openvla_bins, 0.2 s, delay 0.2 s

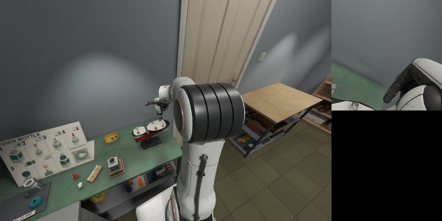R -48 38 867, -1 79 62, -26 -60 76, 23, tips 21 35 177, 22 98 178, 9 62 105, -14 57 94, -30 55 84. Base. Camera 835, 0 -76 -65

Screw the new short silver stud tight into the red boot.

128 128 128 129 112 117 39 128 127 129 128 132 129 128 128 130 128 128 130 128 128 130 128 128 128
